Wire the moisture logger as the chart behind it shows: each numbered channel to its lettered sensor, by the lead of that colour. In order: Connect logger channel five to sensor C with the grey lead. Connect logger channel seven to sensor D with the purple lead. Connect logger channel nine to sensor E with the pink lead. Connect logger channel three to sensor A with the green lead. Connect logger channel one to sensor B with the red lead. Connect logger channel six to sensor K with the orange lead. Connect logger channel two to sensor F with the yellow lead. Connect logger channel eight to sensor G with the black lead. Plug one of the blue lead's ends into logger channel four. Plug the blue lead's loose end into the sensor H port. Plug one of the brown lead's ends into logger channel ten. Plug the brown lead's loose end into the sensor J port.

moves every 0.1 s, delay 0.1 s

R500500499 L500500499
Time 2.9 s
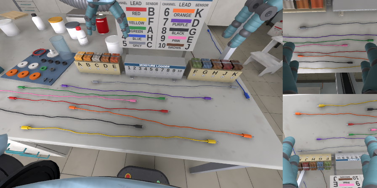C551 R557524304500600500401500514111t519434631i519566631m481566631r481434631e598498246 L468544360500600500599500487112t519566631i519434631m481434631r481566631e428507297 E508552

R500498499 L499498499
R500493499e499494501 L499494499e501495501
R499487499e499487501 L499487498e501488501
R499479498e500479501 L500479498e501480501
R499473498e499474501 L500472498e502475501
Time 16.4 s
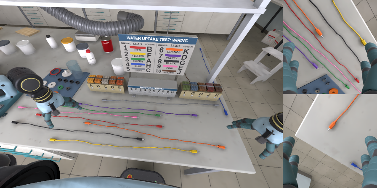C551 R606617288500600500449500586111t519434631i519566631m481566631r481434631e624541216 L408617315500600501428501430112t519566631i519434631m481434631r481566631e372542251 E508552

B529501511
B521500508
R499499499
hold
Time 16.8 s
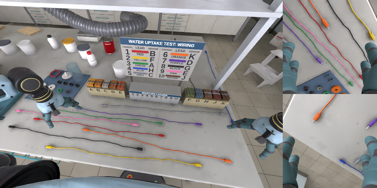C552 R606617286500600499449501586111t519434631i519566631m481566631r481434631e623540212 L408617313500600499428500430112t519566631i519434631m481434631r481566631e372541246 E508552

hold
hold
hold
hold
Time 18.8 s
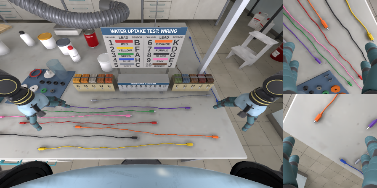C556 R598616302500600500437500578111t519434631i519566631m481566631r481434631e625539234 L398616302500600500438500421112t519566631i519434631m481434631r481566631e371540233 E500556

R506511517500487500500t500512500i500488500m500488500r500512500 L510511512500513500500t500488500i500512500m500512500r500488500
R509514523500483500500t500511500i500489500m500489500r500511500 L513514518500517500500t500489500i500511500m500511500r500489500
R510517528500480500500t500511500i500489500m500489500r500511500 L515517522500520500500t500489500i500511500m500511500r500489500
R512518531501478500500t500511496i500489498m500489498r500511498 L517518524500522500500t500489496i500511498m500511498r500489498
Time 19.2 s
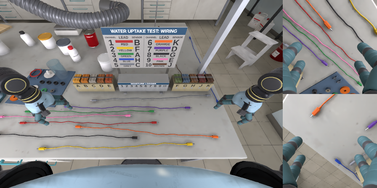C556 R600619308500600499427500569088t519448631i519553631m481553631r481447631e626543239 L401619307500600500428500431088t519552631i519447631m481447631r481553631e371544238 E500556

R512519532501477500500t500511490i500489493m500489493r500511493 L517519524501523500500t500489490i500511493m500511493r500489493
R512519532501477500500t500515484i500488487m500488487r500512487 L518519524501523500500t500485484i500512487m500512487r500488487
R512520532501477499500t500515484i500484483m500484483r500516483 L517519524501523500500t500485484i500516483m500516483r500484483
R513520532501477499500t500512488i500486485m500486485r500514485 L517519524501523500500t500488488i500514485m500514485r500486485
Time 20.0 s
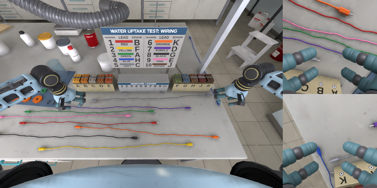C556 R608632329499600499403500525034t519475610i519525611m481525611r481475611e623560255 L412632323500600499403500475034t519525610i519475611m481475611r481525611e374562256 E500556

R512525535501480499500t500500499i500501500m500501500r500499500 L517524526501520500500t500500499i500499500m500499500r500501500
R511529533501483499500t500504497i500493496m500493496r500507496 L517529526501517500500t500496498i500507497m500507497r500493497
R509528528501489499500t500501500i500498499m500498499r500502499 L514529521501511500500t500499500i500502499m500502499r500498499
R506525520t500506498i500492496m500492496r500508496 L511525515t500494498i500508496m500508496r500492496
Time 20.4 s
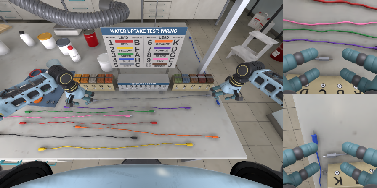C556 R611640340499600499400499503029t519477608i519523609m481523609r481477609e618568264 L417640332500600500400500497029t519523608i519477609m481477609r481523609e379570265 E500556

R503516511t500500501i500501501m500501501r500499501 L506516508t500500501i500499501m500499501r500501501
hold
L501503500
hold
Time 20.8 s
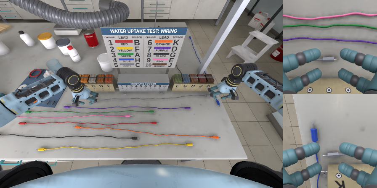C556 R613646344500600500400500500027t519478609i519522609m481522609r481478609e614572270 L419645335500600500400500500027t519522609i519478609m481478609r481522609e383574269 E500556

L500500499500500500500i500499500m500499500r500501500
hold
hold
hold
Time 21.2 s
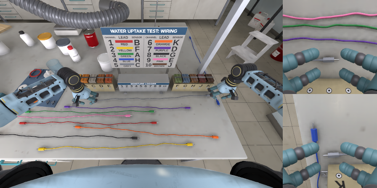C556 R613646344500600500400500500028t519478609i519522609m481522609r481478609e614572270 L420646335500600500400500500028t519522609i519478609m481478609r481523609e383574269 E500556

L498499499
R500499499
hold
R499499500
hold
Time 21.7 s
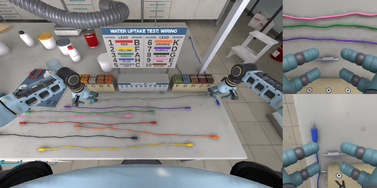C556 R613646345500600500400500500028t519478609i519522609m481522609r481478609e614572270 L419645335500600500400500500028t519522609i519478609m481477609r481523609e383574269 E500556

L500500499
hold
R500500500t500505500i500495500m500495500r500505500 L500501500t500495500i500505500m500505500r500495500
R499502501 L500502501
R499503503i500495500m500495500r500505500 L501504503t500495500i500505500m500505500r500495500
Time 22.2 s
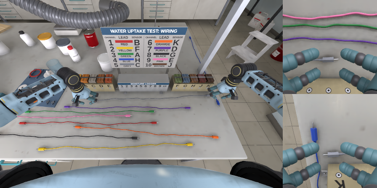C556 R613646345500600500400500500024t519480609i519521609m481521609r481479609e614572270 L419646335500600500400500499025t519520609i519479609m481479609r481521609e383575269 E500556

R498504503t500505500i500495500m500495500r500505500 L501505504t500495500i500505500m500505500r500495500
R498505504t500505500i500495500m500495500r500505500 L501505504t500495500i500505500m500505500r500495500
R498505504i500495500m500495500r500505500 L501505504t500495500i500505500m500505500r500495500
R498505504t500505500i500495500m500495500r500505500 L500505503t500495500i500505500m500505500r500495500
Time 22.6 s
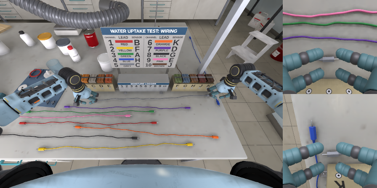C556 R612647346500600500400500500014t519485609i519516609m481516609r481484609e613573271 L420647336500600500400500500014t519515609i519484609m481484609r481516609e384575270 E500556

R498505504t500505500i500495500m500495500r500505500 L500505503t500495500i500505500m500505500r500495500
R498505504500500500500t500505500i500495500m500495500r500505500 L501505503t500495500i500505500m500505500r500495500
R498505504t500505500i500495500m500495500r500505500 L501506504t500495500i500505500m500505500r500495500
R498505504t500505500i500495500m500495500r500505500 L501506504t500495500i500505500m500505500r500495500
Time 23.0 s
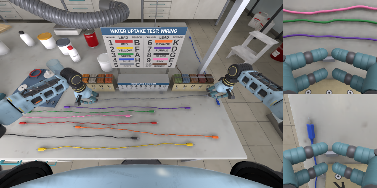C556 R612649348500600500400500500003t519491609i519510609m481510609r481490609e611574273 L420649338500600500400500500003t519509609i519490609m481490609r481510609e385576271 E500556

R498504504t500502500i500497500m500497500r500503500 L501505504i500505500m500505500r500495500
R498504504t500503497i500494496m500494496r500506496 L501505504t500496497i500506496m500506496r500494496
R498504504t500502499i500497498m500497498r500503498 L501505504t500498498i500504498m500503498r500497498
R499505504 L501505504t500497498
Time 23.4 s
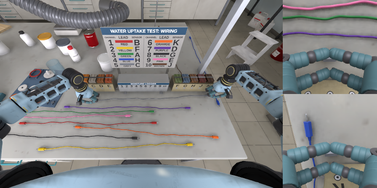C556 R611651349500600500400500500000t519494609i519507609m481507609r481493609e609576275 L420651339500600500400500500000t519505610i519493610m481494610r481506610e386578273 E500556

R498505504 L500505504i500503498
R498505504 L501505504t500498498
R498505504t500501499 L501505503i500502497
R498505503m500498499r500502499 L501505503t500499498m500502498r500498498
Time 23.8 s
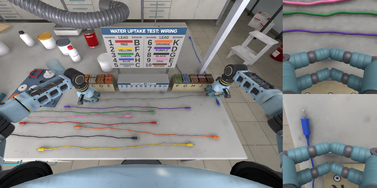C556 R611653351500600500400500500000t519494609i519507609m481506609r481494609e607576277 L420653341500600500400500500000t519505610i519493610m481494609r481506609e388579274 E500556

R498505503i500498498 L500505504i500502498
R498505503 L501505504t500499499
R498505504t500501499m500499498r500501498 L501505504
R498505504 L501505504
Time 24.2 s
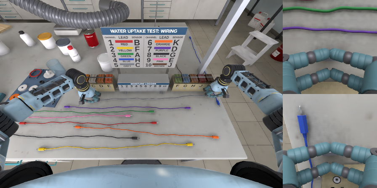C556 R610654353500600500400500500000t519494609i519507609m481506609r481494609e605577279 L421654342500600500400500500000t519506609i519493609m481494609r481506609e389580275 E500556

R498504504 L500505503
R498505504 L500506503m500501499r500499499
R498505503 L501506502i500502499
R499506502 L500506502t500499499
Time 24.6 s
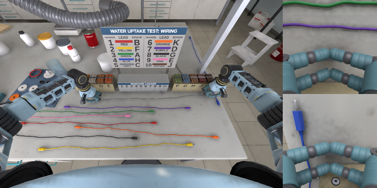C556 R610656354500600500400500500000t519494609i519507609m481507608r481493608e603578281 L421656344500600500400500500000t519506609i519493609m481494609r481507609e391581276 E500556

R499506502t500500499 L500506501
R499506501 L500507501i500501498
R499506500 L500507500
R499507500 L500507500t500499499
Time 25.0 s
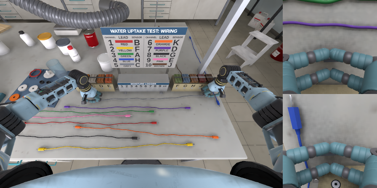C556 R610659355500600500400500500000t519493608i519507609m481507608r481493608e600579283 L421659345500600500400500500000t519506609i519493609m481493609r481507609e392582277 E500556

R500507499i500499499 L500507499
R500506499 L500506499i500502499
R499506498 L500506499
R499505499 L500505499
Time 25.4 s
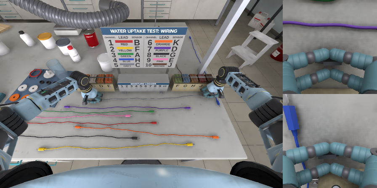C556 R610661356500600500400500500000t519493608i519507609m481507608r481493608e599580284 L421661345500600500400500499000t519506608i519492608m481493609r481507609e393582277 E500556

R499505498t500501500i500498499 L500505499
R500505499 L500505499
R500505498 L500506499
R499499498t500503498i500496497m500495497r500505497 L500499499r500498499
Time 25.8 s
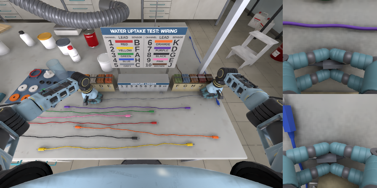C556 R609663356500600500400500500000t519493608i519507608m481507608r481493608e598581284 L421663345500600500400500499000t519506608i519493608m481494608r481507608e393583277 E500556

R499499499t500508494i500488490m500488490r500512490 Lt500496497i500508495m500508495r500492495
Rt500513489i500482483m500482483r500518483 Lt500490492i500515487m500515487r500485487
R500498499t500513489i500481482m500481482r500519482 Lt500487488i500519481m500519481r500481481
hold
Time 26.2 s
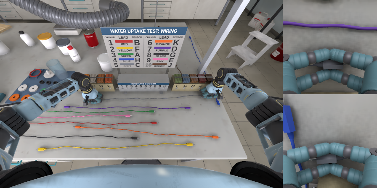C556 R609663356500600500400500500000t519495607i519505607m481505607r481495607e598581284 L421663345500600500400500500000t519505608i519494607m481495608r481505608e394583277 E500556

Li500518482r500482482
Lt500488490i500518483m500518482
R500499494t500510490i500483483m500484483r500516483 L500500494t500489491i500517484m500517483r500483483
R499499488t500507493i500487488m500487488r500513488 L500500489t500492493i500513488m500513487r500487487
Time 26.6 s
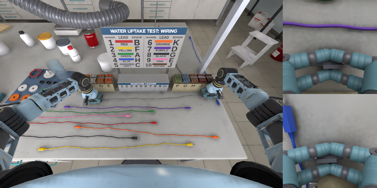C556 R610663356500600500400500500000t519496607i519505607m481505607r481495607e598581284 L421662345500600500400500499000t519504607i519495607m481495607r481505607e393583277 E500556

R500499480t500504496i500491492m500492492r500508492 L499500482t500495496i500509493m500509492r500491492
R499498476t500501498i500496496m500496496r500504496 L499500478t500498497i500505495m500505494r500495494
R500499474t500498500i500501499m500501499r500499499 L499497479t500501499i500502497m500502496r500498496
R499499474500499501500t500497501i500503500m500503500r500497500 L499492483t500505500i500497499m500496499r500503499
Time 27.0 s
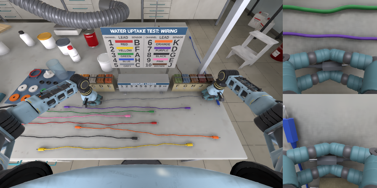C556 R609663350500600500400500500000t519494607i519505607m481506607r481494607e605581277 L421663340500600500400500499000t519505607i519494607m481495607r481505607e390582273 E500556

R500500474 L500486489500499500500t500518502i500480502m500480502r500519502
R500499475 L501481494500496500500t500518502i500479503m500479503r500521503
R500497477t500499501i500502501m500502501r500498501 L502482498500491500500t500516501i500483502m500483502r500517502
R500493480t500495501i500505501m500505501r500495501 L503487499500486500500t500507500i500492500m500493500
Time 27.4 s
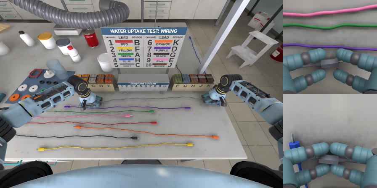C556 R610663343500600500400500499000t519492608i519508607m481508607r481492607e610580271 L421659337500600501400500498021t519519609i519482609m481482609r481518609e387581271 E500556

R499486485500502500500t500492501i500508502m500508502r500492502 L504493498500482500500t500502500i500498500r500502500
R499479492500504500500t500494500i500506501m500506501r500494501 L504496498500479500500i500501500
R497481496500509501500t500488500i500513501m500512501r500488501 L505498498500478499500t500500501m500501500r500499500
R496486498500514501500t500491500i500510500 L505498499500478499500t500499500
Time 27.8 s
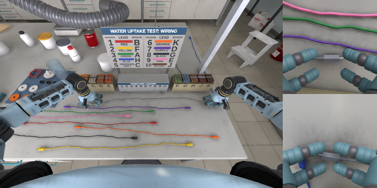C556 R609659338500600501400500501012t519485609i519514609m481514609r481486609e614577266 L422656337500600501402500481033t519525609i519475609m481475609r481525609e387580271 E500556

R495493498499519501500 L505498499500478499500t500499500
R495495498499522500500t500498500i500503500 L505497499500478500500i500501500r500499500
R494497499500523500500m500501500r500499500 L505497499500477500500t500499500m500501500
R494497499500524500500t500501500i500499500r500501500 L504497499500477500500r500499500
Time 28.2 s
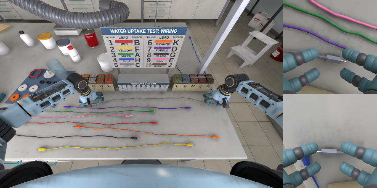C556 R608656338500600500402500522030t519476609i519523609m481523609r481477609e615576265 L424655337500600500411500455031t519524609i519476609m481476609r481524609e388582271 E500556

R494497498500524500500m500499500 L504497499500477500500t500499500i500501500r500499500
R494496498500524500500 L504498500500478500500
R495496499500524500500 L504498500500478500500
R495497499500524500500 L504498500500478500500
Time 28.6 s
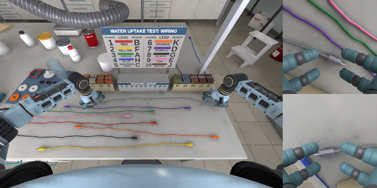C556 R606655338500600500410500544029t519477609i519522609m481523609r481478609e615576265 L425655337500600500423500436030t519523609i519477609m481477609r481523609e388582271 E500556

R495497499500524500500 L504497500500477500500
R495497499500523500500 L503497500500477500500
R495497500500523500500 L503497501501478500500
R495497500500524500500e499499503 L503497501501478500500e502500503
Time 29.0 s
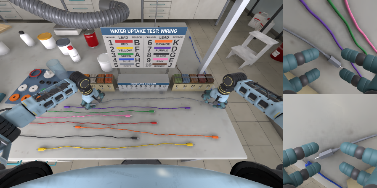C556 R605654338500600500425500566028t519477609i519522609m481522609r481478609e615576265 L427654337500600500442500419029t519523609i519477609m481477609r481523609e389583272 E500556

R495497500500524500500 L503497501500478499500
R496497500500524500500 L503498501500477499500
R496497500500524501500 L502498501500477500500
R496496501501524501500 L502497501500478500500
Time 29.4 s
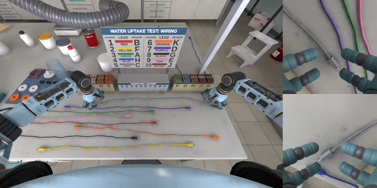C556 R604653338500600500445500584028t519477609i519522609m481522609r481478609e615576266 L428653338500600500464500407029t519523609i519477609m481477609r481523609e390584272 E500556

R496496501501524500500 L502497501500478500500
R496497501500524500500 L502497501500478500500
R497497501500524500500 L502498501500477500500
R497497501500523500500 L501498501500477500500
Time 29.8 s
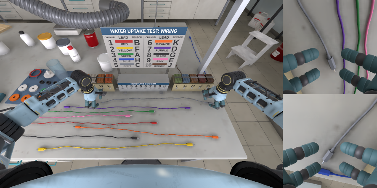C556 R602653339500600500469500595028t519477609i519522609m481522609r481478609e614576266 L429652338500600500488500401029t519523609i519477609m481477609r481523609e391585273 E500556

R497497501500523500500 L501498501500478500500
R497497500500523500500 L501497501501478500500
R498497500500523500500 L500497501501479500500
R498497501500522500500 L500497501501480500500
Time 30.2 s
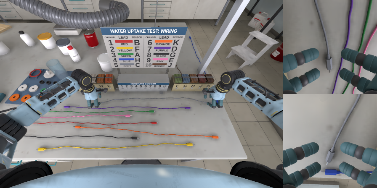C556 R602652339500600500495500600028t519477609i519522609m481522609r481478609e614577266 L429652339500600500513500401029t519523609i519477609m481477609r481523609e392586273 E500556

R498497501500518500500 L500498500500483500500
R499498500500514500500 L500498500500487500500
R500498499500509500500 L500499499500492500500
R500499499
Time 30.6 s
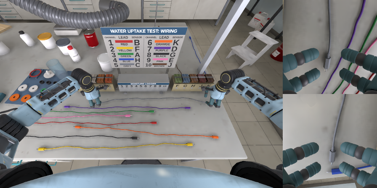C556 R601651340500600500517500599028t519477609i519522609m481522609r481478609e613578266 L429651340500600500533500405029t519523609i519477609m481477609r481523609e392586273 E500556

hold
hold
hold
R498505501501501500500t500505500i500495500m500495500r500505500 L500503500500503500500t500495500i500505500m500505500r500495500
R497510503501502500500 L500507500500506499500
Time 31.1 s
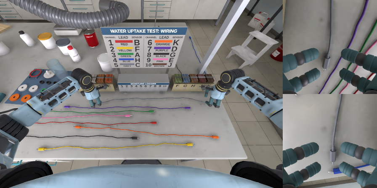C556 R601651340499600500521500598028t519477609i519522609m481522609r481478609e613578266 L429651340500600500536500407029t519523609i519477609m481477609r481523609e392587273 E500556

R496516505500503499500t500505500i500495500m500495500r500505500 L501510501500509499500t500495500r500495500
R496519505t500501500i500499500m500499500r500501500 L501513501500511499500t500496500i500505500m500505500r500495500
R497520504500502499500t500502499i500497498m500497498r500504498 L502515501500511500500t500499499i500501499m500501499r500498499
R498520502t500502500i500498500m500497500r500502500 L501518500500510500500t500497499i500504498m500504498r500496498
